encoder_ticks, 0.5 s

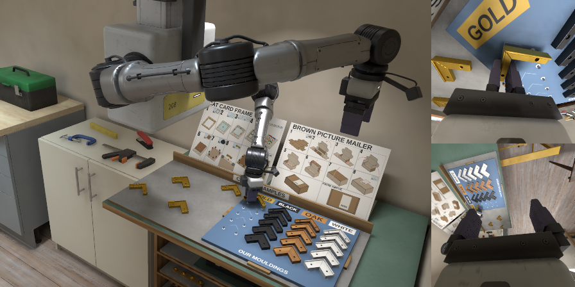R joints 108 14 -93 73 -73 96 -121, 584 -35 589, 0 0 -100, 0 -100 0, 94. L joints 14 64 -78 118 28 -60 114, 201 310 54, 0 0 -100, 71 -71 0, 13. Torso joints 623. Base. Camera 732 -906 902, -46 78 -43, 84 53 7
3281,2211,987,2878,1214,3146,672,94,2206,2771,1156,3396,2370,1365,3349,13,623,0,0,2048

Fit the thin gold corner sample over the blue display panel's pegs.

3281,2211,987,2878,1214,3146,672,94,2199,2755,1155,3365,2364,1380,3344,0,623,0,0,2048
